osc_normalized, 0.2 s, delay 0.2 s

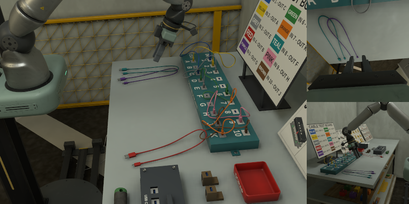R 499 87 112, -44 0 -90, 0 -100 0, 25. Camera 432 -1041 656, 3 83 -55, 100 -7 -5

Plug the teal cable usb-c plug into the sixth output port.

[-0.149, 0.178, -0.149, 0.000, 0.214, 0.002, 0.55]
